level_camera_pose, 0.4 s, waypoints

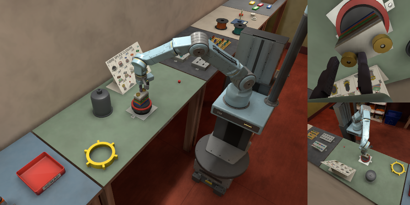R -70 890 1135, 0 100 0, -83 1 -55, 35. Camera 1040, 0 66 75, 100 0 0
R482722534500600500417501445035

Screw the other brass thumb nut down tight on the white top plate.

R486723532501600500493500400035
